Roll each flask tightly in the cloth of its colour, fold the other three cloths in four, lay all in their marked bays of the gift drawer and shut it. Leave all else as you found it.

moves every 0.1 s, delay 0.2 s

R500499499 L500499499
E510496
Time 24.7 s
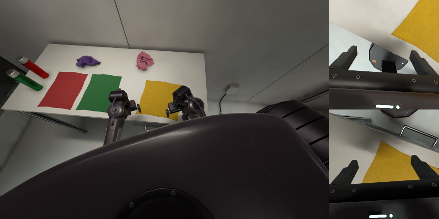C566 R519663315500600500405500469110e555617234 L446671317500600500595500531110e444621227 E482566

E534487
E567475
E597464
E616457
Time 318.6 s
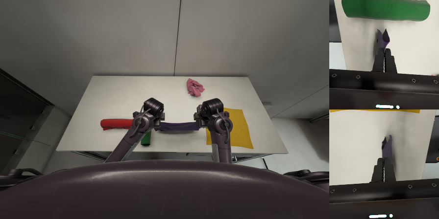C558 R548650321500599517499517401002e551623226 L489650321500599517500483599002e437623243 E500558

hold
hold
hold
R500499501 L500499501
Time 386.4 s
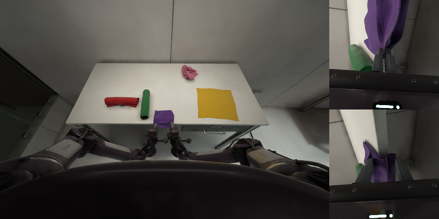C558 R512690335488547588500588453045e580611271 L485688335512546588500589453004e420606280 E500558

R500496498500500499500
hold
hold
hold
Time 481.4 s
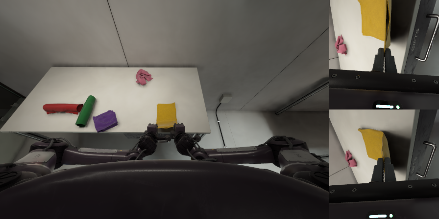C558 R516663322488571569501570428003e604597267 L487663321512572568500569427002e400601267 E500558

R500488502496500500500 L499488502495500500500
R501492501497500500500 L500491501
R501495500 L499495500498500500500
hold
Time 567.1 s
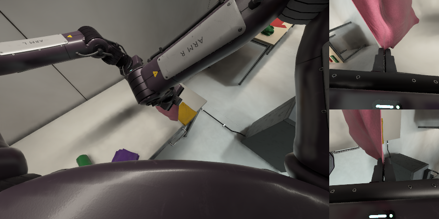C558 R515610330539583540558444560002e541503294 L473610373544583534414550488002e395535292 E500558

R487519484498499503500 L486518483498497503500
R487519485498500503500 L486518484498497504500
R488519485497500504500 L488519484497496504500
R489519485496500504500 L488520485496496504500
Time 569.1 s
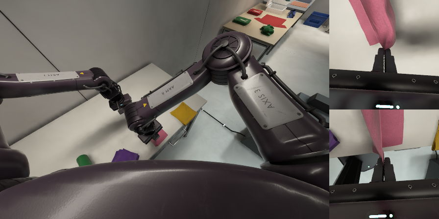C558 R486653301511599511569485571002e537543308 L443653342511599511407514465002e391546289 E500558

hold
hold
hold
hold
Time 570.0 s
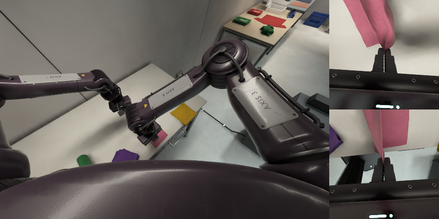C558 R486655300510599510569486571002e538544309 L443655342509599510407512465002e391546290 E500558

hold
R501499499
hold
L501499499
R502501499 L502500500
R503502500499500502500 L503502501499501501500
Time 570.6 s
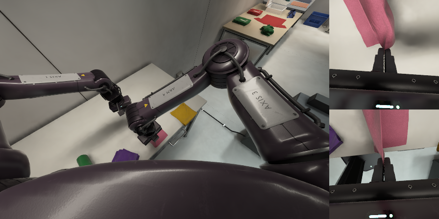C558 R486654300510599510569486571002e538544309 L443654342509599510407512465002e391546290 E500558

R504504502497500504500 L504505503498502502500
R505507503495500505500 L506507504497503503500
R506510504494500506500 L508509505496503504500
R507512505493500507500 L508511506496503505500
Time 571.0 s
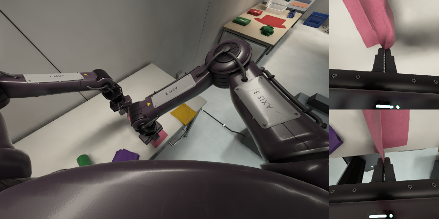C558 R487656301506600507570491571002e543546310 L444656343508599508406510467002e396547294 E500558

R508512505492500508500 L508512507496504505500
R507512505492500508500 L508513506496504505500
R507514505493500508500 L508513506497502504500
R508515505493500508500 L508513507498500503500
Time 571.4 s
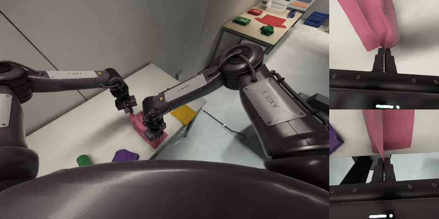C558 R489662304495600495570507571002e554550311 L447662346501600501404501472002e406550301 E500558

R508514505492500507500 L508514507498500502500
R508514506492500507500 L509515506498500502500
R508516506493500508500 L508515506498500503500
R507516506493500508500 L508515506498500503500
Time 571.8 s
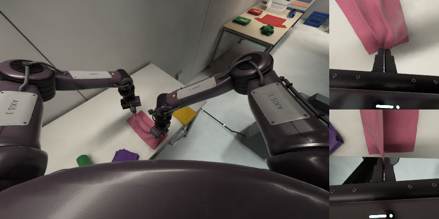C558 R492668306485597484568522570002e562555310 L450669350497600496404496473002e415555305 E500558

R508515505493500508500 L508515506498500502500
R508515505493500507500 L507515506499500502500
R506515505493500507500 L506515505499500502500
R505514504493500507500 L506514504499500502500
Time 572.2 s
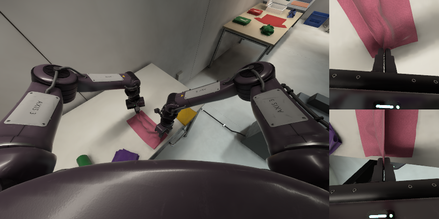C558 R495676309473593473564538566002e568562309 L453676353494600493404492473002e426562308 E500558

R505512503494500506500 L505512504499500502500
R504510503496501504500e500515497 L504509502
R503506501497501503500e501513497 L502505500500500501500
R502503499e500509497 L500502499e509511499
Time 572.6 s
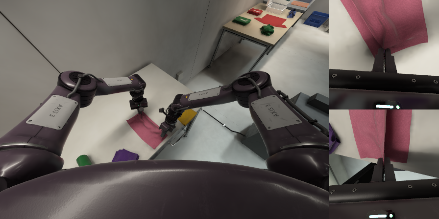C558 R497682312465586464560550562002e569568307 L456682355491599491404489473002e435568308 E500558

Re498505499 L500499499
R500500499
hold
hold
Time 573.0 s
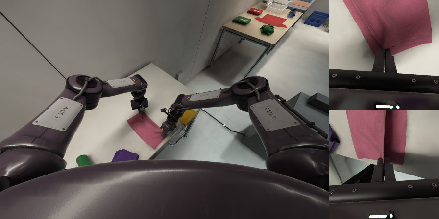C558 R498683312463585462560553561002e569570306 L456683356491599490404488473002e436569308 E500558

hold
L500499498
hold
L499499498
R499499499
L499499497
hold
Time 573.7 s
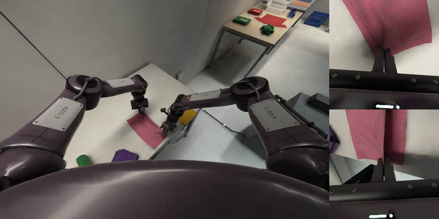C558 R497683312463585463560553561002e569570306 L456683356491599491404488473002e436569308 E500558

hold
hold
R501500498 L500499499500501500500
R501501498499500501500 L500500499500502500500
R502502499 L501502498500504499500
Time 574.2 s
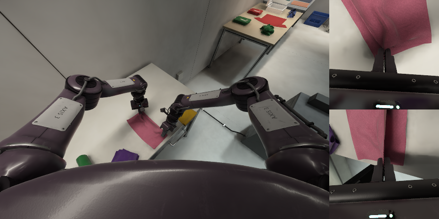C558 R497683312463585463560553561002e569570306 L456683356491599491404488473002e436569308 E500558

R503503499499499501500 L502504498501505498500
R503504499499499502500 L502505498501506498500
R503504499498500502500 L502505499502507498500
R504504499 L502504499502507498500
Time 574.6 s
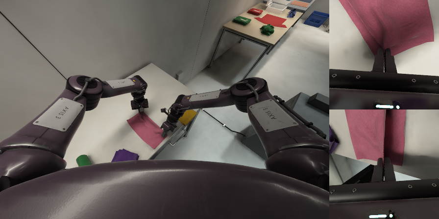C558 R498684312462584461558554560002e569572306 L456685356492599492403491480002e435570308 E500558

R503504499499500501500 L501503499501506498500
L501502498501504499500
R501501499499500501500 L501501498501502499500
hold
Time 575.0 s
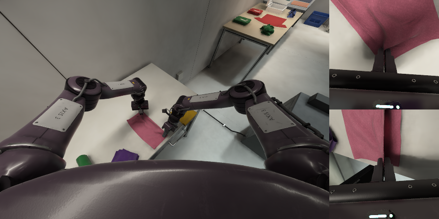C558 R499687312460582459557557559002e569573306 L457687356494600494401494489002e434570307 E500558

L500500499
hold
hold
L500499499
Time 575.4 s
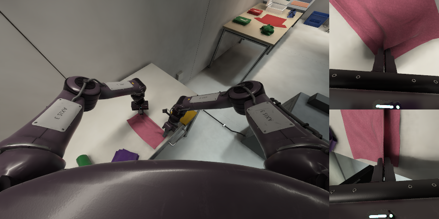C558 R499687313460582459557558559002e568574306 L457687356495600495401495490002e434570308 E500558

hold
L500499498
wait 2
R501499498500500500510 L500499498500500500538
hold
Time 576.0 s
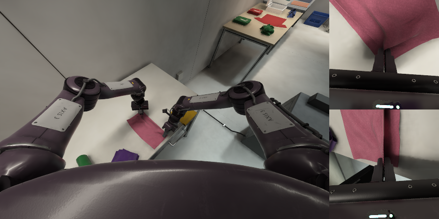C558 R499687312460582459557558559002e568574305 L458687356495600495401495490002e434570307 E500558

hold
R500499499
hold
hold
hold
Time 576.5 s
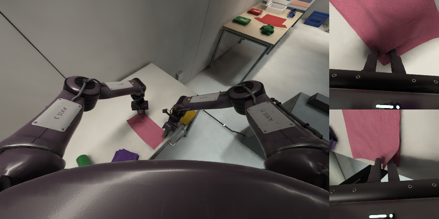C558 R499687312460582458557558559012e569573305 L457687356495600495401495490040e434570307 E500558

hold
R501499500501500500510 L500500499
R503498502
R507497505 L500500499500501500500
R509495508
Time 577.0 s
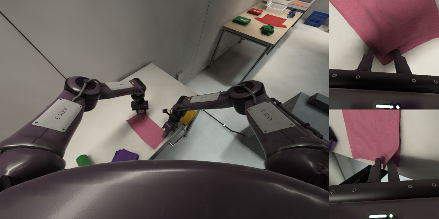C558 R500686313460582459557557559012e569573306 L457687356495600495401495490040e434570307 E500558

R511492511501500499500 L502498501
R513488513503500497500 L504495503
R514485512504500496500 L505490503
R512483511504500496500 L506484503
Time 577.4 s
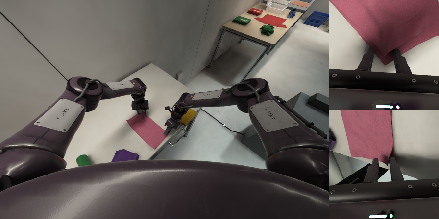C558 R505683318462584461558555560022e571569306 L458687358495600494401495491040e436571307 E500558

R510482508504500496500 L505479502
R509481507504500496500 L503477500
R506482505504500497500 L503476499
R505483503503500497500 L502478498
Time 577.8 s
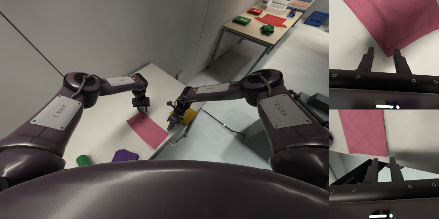C558 R509675323467588466561547563022e575562307 L461679359495600495401495491040e434565309 E500558

R503486502502500498500 L501481497
R502489501501500498500 L501484497
R502493500501500499500 L501489498
R501495500 L500494498
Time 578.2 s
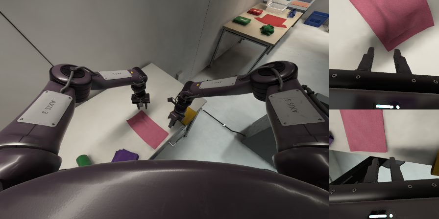C558 R511669324470590469563543565022e577557307 L461670359495600495401495491040e431560309 E500558

L500497498
hold
hold
L499499498
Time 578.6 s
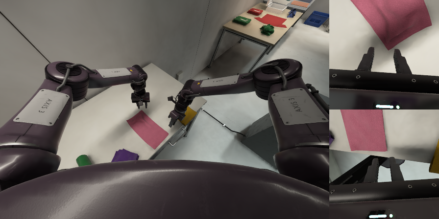C558 R511668325470591470563542565022e578556307 L462669359495600495401495491040e430559309 E500558

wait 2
R498500497501500499538 L498499499501501500500
R496500496501500498500 L496499499501503501500
R493499494502500498500 L493499500501506501500
R490500492504500497500 L491499501501508501500
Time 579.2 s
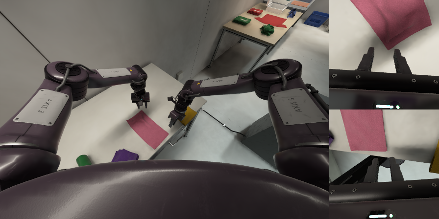C558 R510669324471591471563541565022e577556307 L461669359495600495400494492040e429558309 E500558

R487501489505500495500 L488500501501511502500
R484502487505500494500 L486501501502514503500
R484504487506500494500 L486503501502514503500
R485505487506500495500 L488504500502514502500
